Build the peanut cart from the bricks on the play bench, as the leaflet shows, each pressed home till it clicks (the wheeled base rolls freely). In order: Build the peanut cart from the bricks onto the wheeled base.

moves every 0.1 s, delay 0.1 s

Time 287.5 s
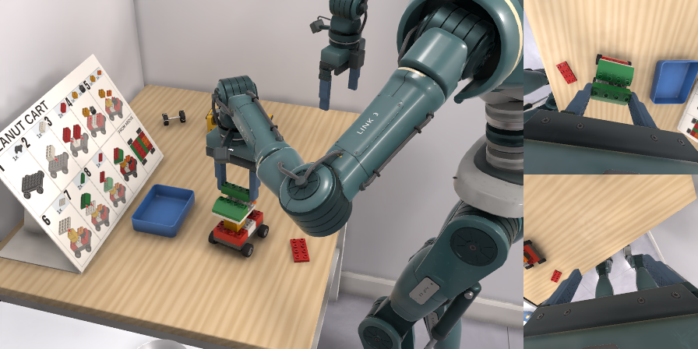C536 R544656537499600500562501578110e583547572 L490677476500600500413500549063e520625407

L499507499
hold
L500500500
hold
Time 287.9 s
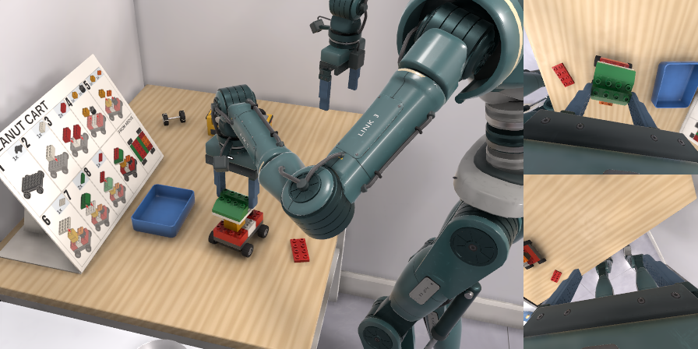C536 R544656537499600500562501578110e583547572 L490680476500600500413500549063e520626407

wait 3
L500501500501501500500
L500502500
L500502499
L500502500
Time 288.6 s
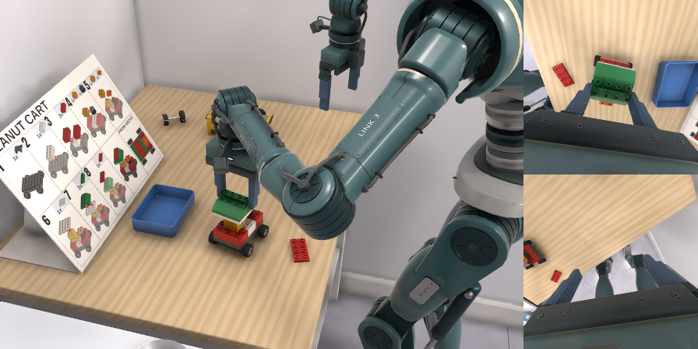C536 R544656537499600500562501578110e583547572 L490681476500600501413500550063e521626407

L500502500
L500502500
L500504500
L500507500
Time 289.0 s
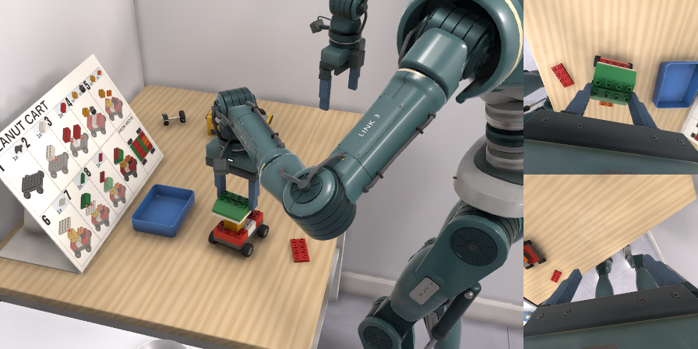C536 R544656537499600500562501578110e583547572 L490681476500600501413500550063e521626407

L500510500
L500513500
L500515500499501501500
L500514499
